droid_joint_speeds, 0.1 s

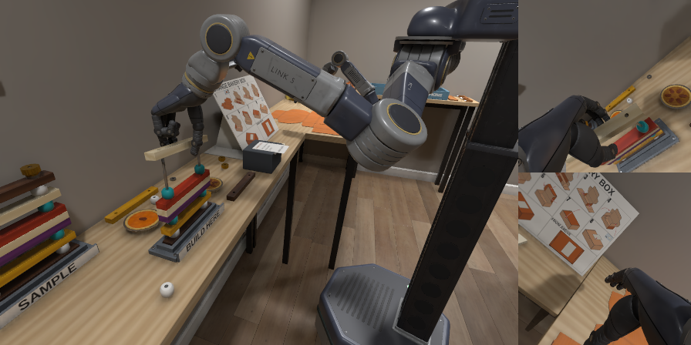R joints 31 45 -22 89 34 -91 -18, 581 -266 145, 6 0 -100, 93 35 6, 96, tips 15 -12 123, 21 106 124, 4 106 125, -13 107 122, -28 104 102. L joints 88 76 -57 73 69 -79 -12, 434 620 208, -2 5 -100, -97 -24 0, 38, tips 15 -20 125, 24 -73 126, 6 -74 126, -10 -40 66, -21 -39 60. Torso joints 604. Base. Camera 0 954 412, 52 -73 -44, -81 -59 2

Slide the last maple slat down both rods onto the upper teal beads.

[0.00, 0.00, 0.00, 0.00, 0.00, 0.00, 0.00, 0.00, 0.000, 0.000, 0.000, 0.000, 0.000, 0.000, 0.000, 0.000, 0.000, 0.000, 0.000, 0.000, 0.000, 0.000, 0.000, 0.01, 0.04, -0.02, 0.10, -0.10, 0.03, 0.03, 0.60, 0.000, 0.000, 0.000, 0.000, 0.000, 0.000, 0.000, 0.000, 0.000, 0.000, 0.000, 0.000, 0.000, 0.000, 0.000, 0.000, 0.000, 0.000, 0.00]
